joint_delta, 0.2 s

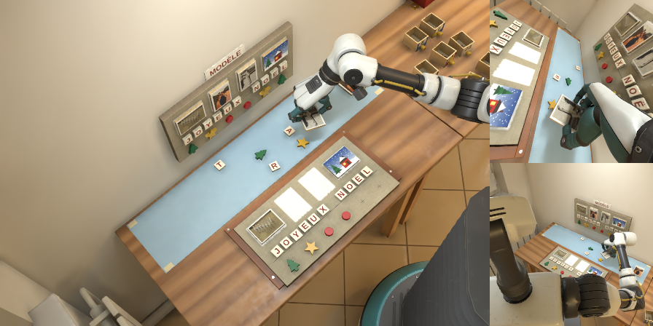R joints 18 37 93 54 -76 -27, 508 -389 81, 0 0 -100, 87 49 0, 32, tips 16 15 111, 15 79 111, 6 45 63, -11 43 56, -22 42 51. Torso joints 371. Base. Camera 454 399 1298, 15 -45 -88, -98 -16 -8

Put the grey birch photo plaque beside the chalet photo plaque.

R489484530488487507485t501513497i501489498m500499501r500500500l500500500 B500500500
